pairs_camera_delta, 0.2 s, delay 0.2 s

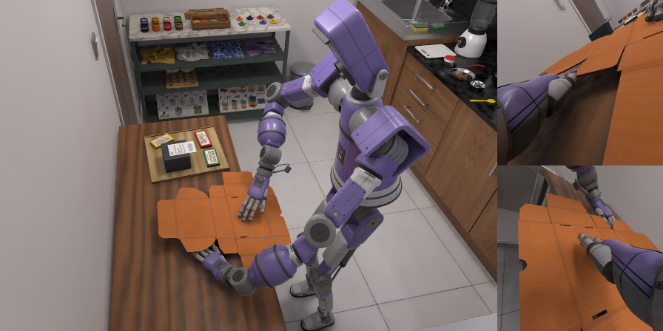R 39 170 1588, -5 77 64, -48 54 -69, 29, tips 56 104 74, 27 143 97, 4 153 102, -18 145 97. L -135 371 1416, -32 46 82, 65 74 -17, 29, tips 56 -104 74, 26 -140 101, 4 -154 102, -17 -145 97. Base. Camera 2030, 2 -74 -67

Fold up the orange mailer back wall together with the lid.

R: position x=+4 y=+13 z=+23 rotation rx=+0.0 ry=+0.1 rz=+0.1 grip=-1 thumb thumb_x=+0 thumb_y=+0 thumb_z=+0 index index_x=+0 index_y=+1 index_z=-1 middle middle_x=+0 middle_y=+1 middle_z=+0 ring ring_x=+0 ring_y=+0 ring_z=+0 | L: position x=+0 y=+0 z=+0 grip=+1 thumb thumb_x=+0 thumb_y=+0 thumb_z=+0 index index_x=+0 index_y=-3 index_z=-4 middle middle_x=+0 middle_y=-1 middle_z=-1 ring ring_x=+0 ring_y=+0 ring_z=+0
